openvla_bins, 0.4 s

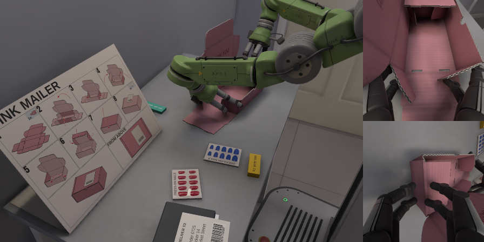R 267 -207 1173, -30 93 18, -54 -1 -84, 28, tips 19 -22 147, 18 21 146, -18 9 141, -18 -22 147. L 115 -69 1064, 43 28 86, 77 38 -51, 126, tips 20 98 133, 18 -58 147, -18 -47 148, -18 52 145. Base. Camera 612, 0 -80 -60

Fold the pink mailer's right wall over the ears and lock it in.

128 128 128 128 128 128 26 128 128 128 128 128 128 128 131 127 128 128 128 128 128 128 128 128 128 253 128 128 128 128 128 128 128 128 128 128 128 128 128 128 128
